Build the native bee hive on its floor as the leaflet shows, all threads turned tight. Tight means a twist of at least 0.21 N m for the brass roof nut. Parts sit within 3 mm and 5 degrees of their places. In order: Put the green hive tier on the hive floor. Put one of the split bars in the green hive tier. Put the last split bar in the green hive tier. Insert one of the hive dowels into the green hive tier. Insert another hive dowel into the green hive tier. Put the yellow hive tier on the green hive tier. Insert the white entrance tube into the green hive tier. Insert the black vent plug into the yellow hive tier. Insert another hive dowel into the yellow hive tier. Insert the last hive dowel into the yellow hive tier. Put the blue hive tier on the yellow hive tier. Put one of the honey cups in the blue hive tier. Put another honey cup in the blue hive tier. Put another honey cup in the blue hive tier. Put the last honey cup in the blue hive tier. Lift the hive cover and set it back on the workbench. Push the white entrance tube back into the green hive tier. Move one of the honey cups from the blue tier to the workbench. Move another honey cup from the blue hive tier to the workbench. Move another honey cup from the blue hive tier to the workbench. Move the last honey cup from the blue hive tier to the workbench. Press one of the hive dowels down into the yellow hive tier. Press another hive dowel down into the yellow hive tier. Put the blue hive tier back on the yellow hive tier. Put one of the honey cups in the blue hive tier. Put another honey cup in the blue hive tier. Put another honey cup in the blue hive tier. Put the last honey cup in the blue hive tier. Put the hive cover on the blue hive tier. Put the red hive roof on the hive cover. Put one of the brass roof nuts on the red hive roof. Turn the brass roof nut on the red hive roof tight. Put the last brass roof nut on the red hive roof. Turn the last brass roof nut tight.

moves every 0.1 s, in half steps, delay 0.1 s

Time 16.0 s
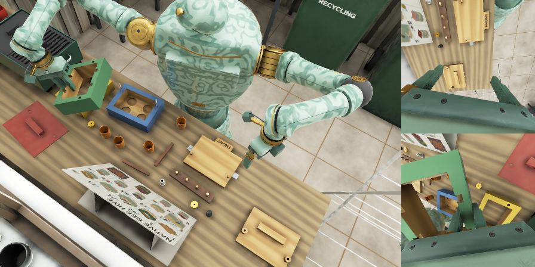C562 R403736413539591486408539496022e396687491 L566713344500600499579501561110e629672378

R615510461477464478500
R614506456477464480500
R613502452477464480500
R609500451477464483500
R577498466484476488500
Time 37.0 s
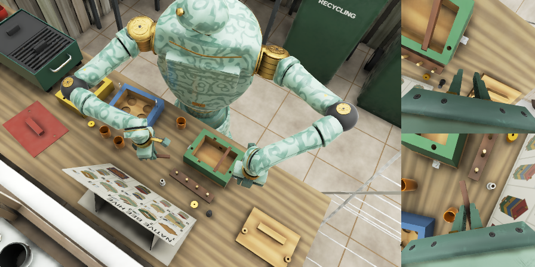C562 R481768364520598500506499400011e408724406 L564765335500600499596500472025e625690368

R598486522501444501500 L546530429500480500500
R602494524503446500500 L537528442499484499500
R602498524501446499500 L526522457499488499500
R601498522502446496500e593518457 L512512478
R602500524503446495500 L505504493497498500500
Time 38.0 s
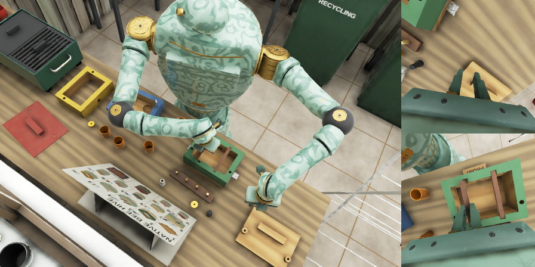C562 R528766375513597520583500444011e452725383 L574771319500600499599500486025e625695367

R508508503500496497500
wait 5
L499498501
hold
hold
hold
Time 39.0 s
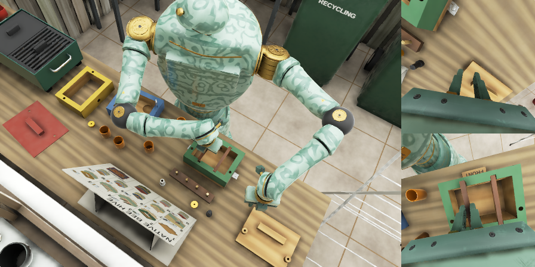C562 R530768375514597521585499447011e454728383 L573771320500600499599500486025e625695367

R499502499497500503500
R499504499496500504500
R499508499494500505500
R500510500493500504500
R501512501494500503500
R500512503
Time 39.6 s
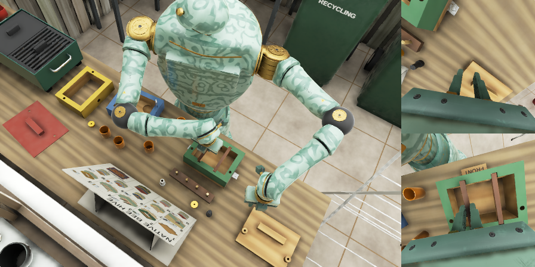C562 R530770375511598517585500447011e455727383 L573771320500600499599500486025e625695367

R500508503
R501506504
R501506504503500497500
R500508503507500496500
R500510500509500495500
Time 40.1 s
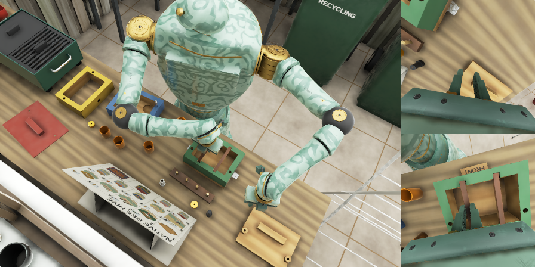C562 R530772375511598516585500447011e455729383 L573771320500600499599500486025e625695367

R500510500507500496500
R500508500
R499502501501500499500
hold
hold
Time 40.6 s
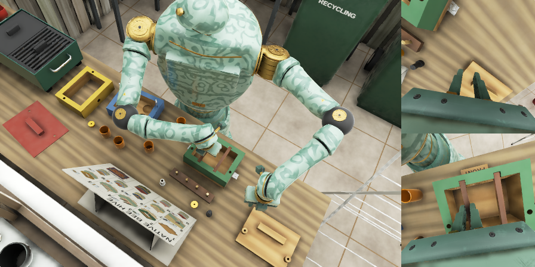C562 R530774375514597522585500447011e454732384 L573771320500600499599500486025e625695367

R501500501500500500514
hold
hold
hold
R499496501 L494498503500500500513
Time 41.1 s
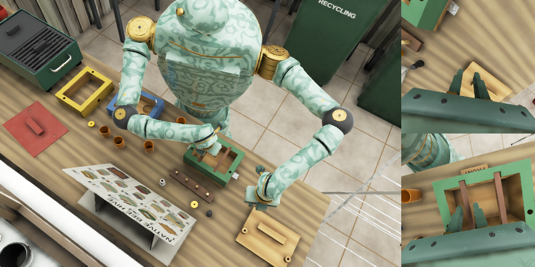C562 R530774375514597522585500447025e454732384 L573771320500600499599500486025e625695367

R497480503 L471500510500498500500
R493462507499500501500 L444502518500496500500
R475444520493500504500 L418502525500494500500
R457432533490502507500e458446492 L402502529500494500500
R447426542490504507500 L396502531500494500500
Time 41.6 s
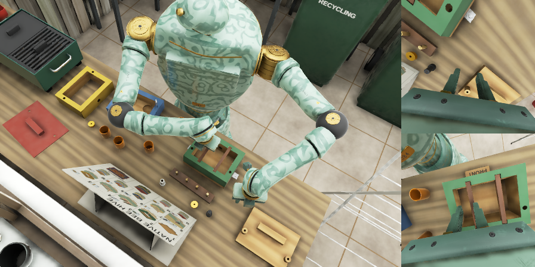C562 R527766378512598518584500447025e452726383 L561772323500600499599500489038e619695364

R448430544491504508500 L396502531500494500500
R457440536491504508500 L399502531499494501500
R467456527494504505500 L406504528499494501500
R482476516498502504500 L432514520
R493490507 L460524512501498501500
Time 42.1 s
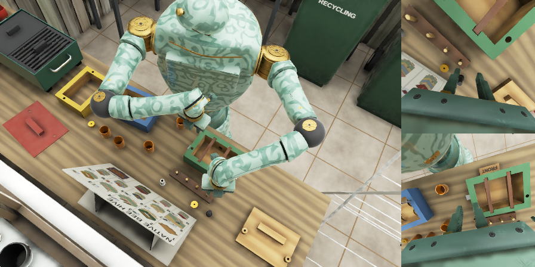C562 R516751387508599510583499444025e441711383 L535773331500600499600500495038e601696356

L483520505
L493510504
L497502503
hold
R501500501
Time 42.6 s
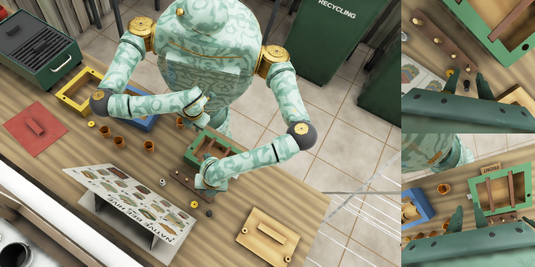C562 R515750387507599511583501444025e441709383 L531777332500600499600500495038e596699355

hold
L501502501
L501518501500498500500
L501538501
L499546501
L500540500
L500524503
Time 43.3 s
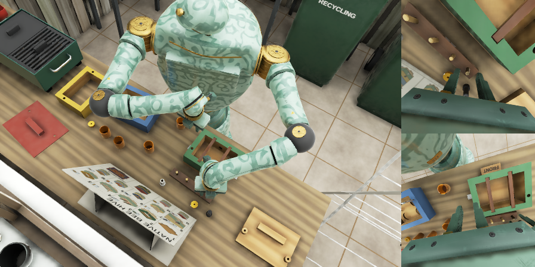C562 R515751387507599511583501444025e441709383 L531783332500600499600500496038e595702355

hold
hold
L500498500
L500498500500500500462
hold
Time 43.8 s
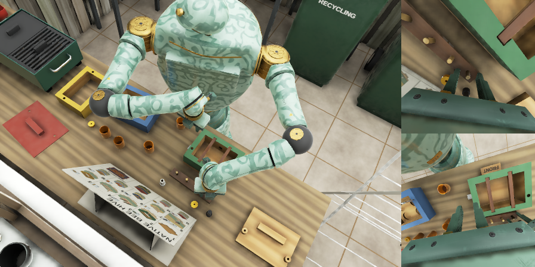C562 R515751387507599511583501444025e441709383 L531786332500600499600500496038e595704355

hold
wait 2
L500498500
L500492500
L501466501
L504438504
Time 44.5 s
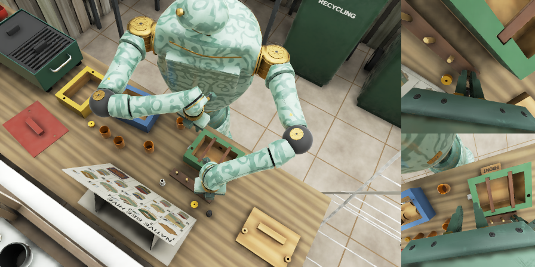C562 R515751387507599511583501444025e441709383 L531786332500600499600500496008e595704355

L515416514
L527412527
L542418540
L555432553
L567458563e573464534
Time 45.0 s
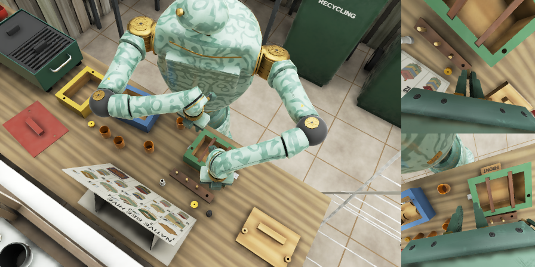C562 R515751387507599511583501444025e441709383 L536767337499600499600501496008e603692358

L571484568
L555506555
L535518536
L519518518
L511510509
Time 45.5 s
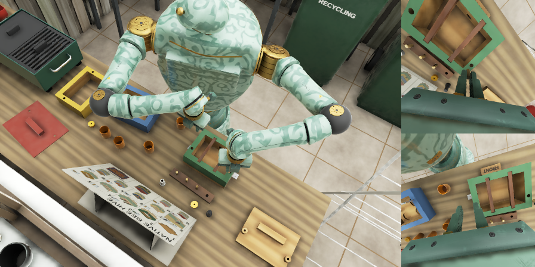C562 R515751387507599511583501444025e441709383 L551763350499600499600500496008e619688365

hold
hold
hold
L499502501
L500506503
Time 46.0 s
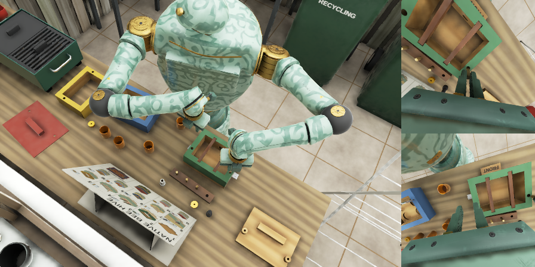C562 R515751387507599511583501444025e441709383 L552765351500600499600500496008e620689365

L500512503
L501514501
L500512500
L500510500
L500508503
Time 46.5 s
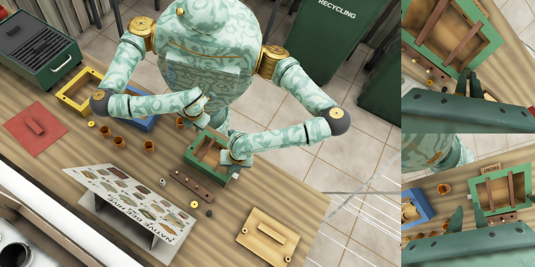C562 R515751387507599511583501444025e441709383 L552768351500600499600500496008e620691365

L500508503
L500514503
L501518501
L501516501
hold
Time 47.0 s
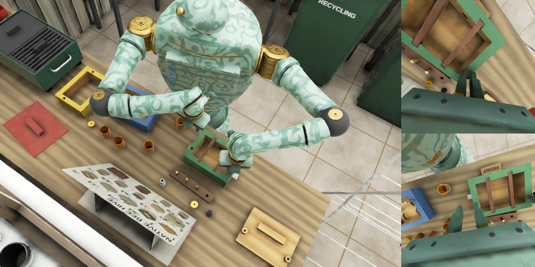C562 R515750387507599511583501444025e441709383 L552769352500600499600500496008e620691364

hold
L501524501
L501534501
L500532503
hold
hold
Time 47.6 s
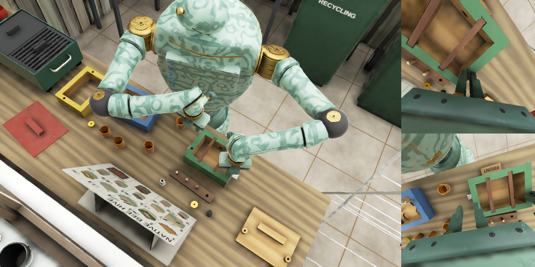C562 R515751387507599511583501444025e441709383 L552773352500600499600500496008e619693364

hold
L501506501
L501502501500500500516
L500500503
hold
hold
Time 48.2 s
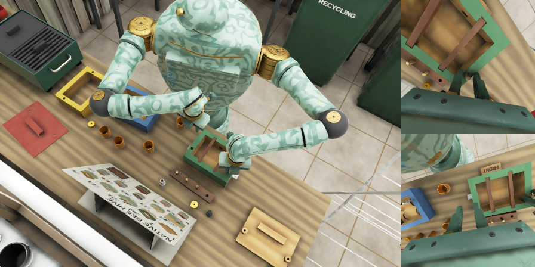C562 R515751387507599511583501444025e441709383 L552773352500600499600500496024e619693364

L500496500
L500482500
L500466500
L500458500
L500460500
L500474500
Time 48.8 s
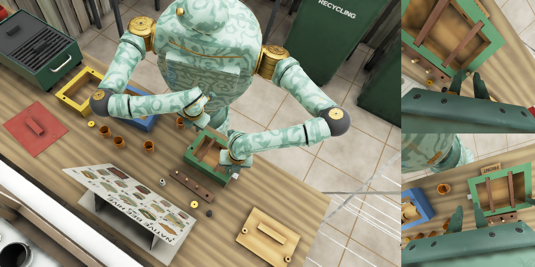C562 R515750387507599511583501444025e441709383 L552767352500600499600500496024e620690365

hold
hold
L500500500500500500476
hold
hold
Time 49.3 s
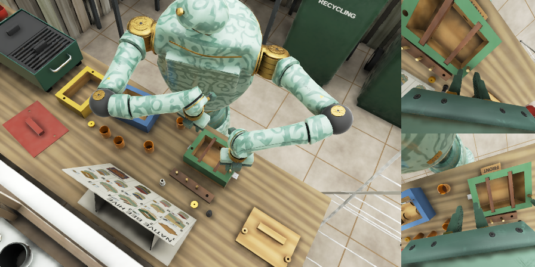C562 R515751387507599511583501444025e441709383 L552764352500600499600500496022e620689365

L501498501
L501500501
L501504501
L499512501
L499516501
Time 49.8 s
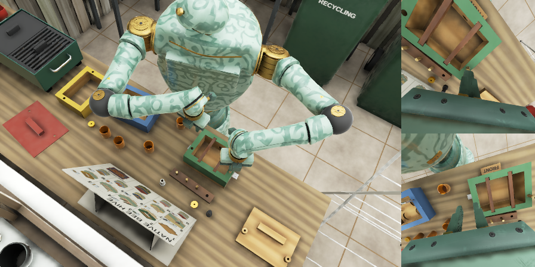C562 R515750387507599511583501444025e441709383 L552765352500600499600500496000e620689365

L500520500
L501516501
L501512501
hold
hold
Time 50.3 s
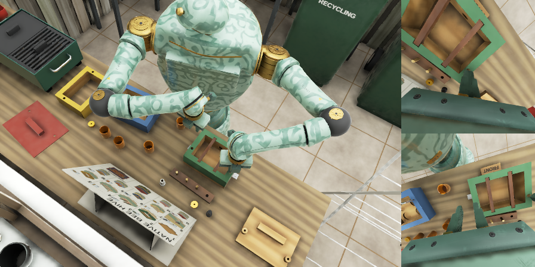C562 R515750387507599511583501444025e441709383 L552768352500600499600500496000e620691365

hold
L500506500
L500508500
L501512501
L500518503
L501524501
L501528501
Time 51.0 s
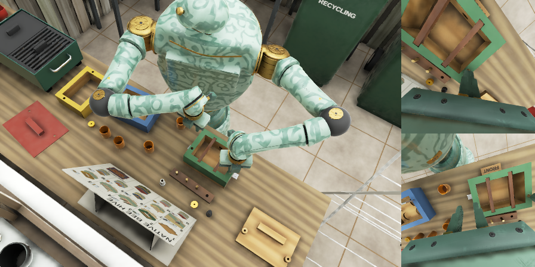C562 R515750387507599511583501444025e441709383 L552768352500600498600500496000e620691365

hold
hold
L501514501
L500500503500500500500
L499484501
L499466501
